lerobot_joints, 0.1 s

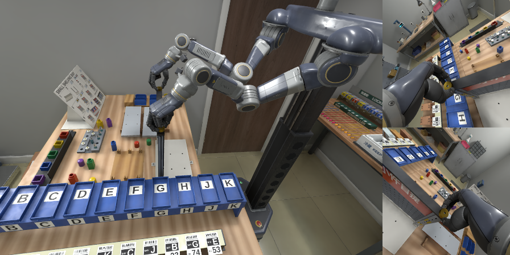R joints -38 65 62 74 -35 -76 -36, 645 -129 1190, 0 0 -100, 98 21 0, 17, tips 8 30 123, 25 62 125, 8 63 125, -10 43 56, -22 41 51. L joints -28 54 42 76 -33 -79 -6, 645 192 1190, 0 0 -100, -98 -21 0, 16, tips 22 -30 124, 24 -61 125, 5 -62 124, -10 -43 56, -22 -42 51. Torso joints 821. Base. Camera 657 730 1610, -18 -77 -61, -98 15 10
{"right_j1.pos": -37.7, "right_j2.pos": 64.6, "right_j3.pos": 62.3, "right_j4.pos": 73.6, "right_j5.pos": -34.5, "right_j6.pos": -76.0, "right_j7.pos": -36.4, "right_grip.pos": 18, "right_thumb_x.pos": 8.3, "right_thumb_y.pos": 30.4, "right_thumb_z.pos": 122.9, "right_index_x.pos": 24.5, "right_index_y.pos": 62.4, "right_index_z.pos": 124.7, "right_middle_x.pos": 7.9, "right_middle_y.pos": 63.2, "right_middle_z.pos": 124.7, "right_ring_x.pos": -9.7, "right_ring_y.pos": 42.7, "right_ring_z.pos": 55.5, "right_little_x.pos": -21.9, "right_little_y.pos": 41.4, "right_little_z.pos": 50.8, "left_j1.pos": -28.0, "left_j2.pos": 54.2, "left_j3.pos": 42.3, "left_j4.pos": 75.9, "left_j5.pos": -33.3, "left_j6.pos": -79.0, "left_j7.pos": -5.9, "left_grip.pos": 17, "left_thumb_x.pos": 21.9, "left_thumb_y.pos": -30.2, "left_thumb_z.pos": 123.5, "left_index_x.pos": 23.6, "left_index_y.pos": -61.3, "left_index_z.pos": 124.7, "left_middle_x.pos": 5.0, "left_middle_y.pos": -62.0, "left_middle_z.pos": 124.2, "left_ring_x.pos": -10.1, "left_ring_y.pos": -42.6, "left_ring_z.pos": 55.9, "left_little_x.pos": -21.8, "left_little_y.pos": -41.8, "left_little_z.pos": 51.2, "t1.pos": 820.6, "forward.pos": 0.0, "left.pos": 0.0, "turn_left.pos": 0.0}

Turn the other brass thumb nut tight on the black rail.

{"right_j1.pos": -39.5, "right_j2.pos": 64.1, "right_j3.pos": 61.7, "right_j4.pos": 74.1, "right_j5.pos": -38.3, "right_j6.pos": -74.1, "right_j7.pos": -29.5, "right_grip.pos": 2, "right_thumb_x.pos": 23.8, "right_thumb_y.pos": 62.2, "right_thumb_z.pos": 109.0, "right_index_x.pos": 21.7, "right_index_y.pos": 47.2, "right_index_z.pos": 119.1, "right_middle_x.pos": 4.8, "right_middle_y.pos": 46.2, "right_middle_z.pos": 116.8, "right_ring_x.pos": -9.9, "right_ring_y.pos": 42.1, "right_ring_z.pos": 56.0, "right_little_x.pos": -21.6, "right_little_y.pos": 41.5, "right_little_z.pos": 50.9, "left_j1.pos": -26.5, "left_j2.pos": 54.1, "left_j3.pos": 42.5, "left_j4.pos": 76.2, "left_j5.pos": -29.0, "left_j6.pos": -79.9, "left_j7.pos": -12.5, "left_grip.pos": 1, "left_thumb_x.pos": 15.3, "left_thumb_y.pos": -59.9, "left_thumb_z.pos": 110.7, "left_index_x.pos": 21.0, "left_index_y.pos": -45.0, "left_index_z.pos": 118.2, "left_middle_x.pos": 5.3, "left_middle_y.pos": -48.3, "left_middle_z.pos": 117.6, "left_ring_x.pos": -10.6, "left_ring_y.pos": -42.2, "left_ring_z.pos": 56.3, "left_little_x.pos": -21.2, "left_little_y.pos": -41.5, "left_little_z.pos": 51.5, "t1.pos": 820.7, "forward.pos": 0.0, "left.pos": 0.1, "turn_left.pos": 0.0}
